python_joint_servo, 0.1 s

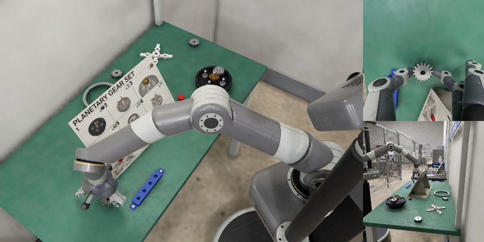R joints -54 55 17 73 -34 64 16, 355 610 44, 0 1 -100, 76 65 0, 46, tips 0 -37 176, 30 107 171, 0 32 178, -30 105 171. Torso joints 797. Base. Camera -195 558 1199, 53 -23 -82, -41 -91 -1
arm.servo_j([-0.941, 0.955, 0.301, 1.267, -0.598, 1.121, 0.275])
arm.gripper.move(0.046)
arm.move_thumb(0.000, -0.037, 0.176)
arm.move_index(0.030, 0.107, 0.171)
arm.move_middle(0.000, 0.032, 0.178)
arm.move_ring(-0.030, 0.105, 0.171)
torso.move(0.797)
base.move(0.000, 0.000, 0.000)

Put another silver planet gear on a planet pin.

arm.servo_j([-0.927, 0.864, 0.309, 1.319, -0.594, 1.178, 0.248])
arm.gripper.move(0.031)
arm.move_thumb(0.000, -0.025, 0.173)
arm.move_index(0.030, 0.108, 0.170)
arm.move_middle(0.000, 0.014, 0.173)
arm.move_ring(-0.030, 0.098, 0.175)
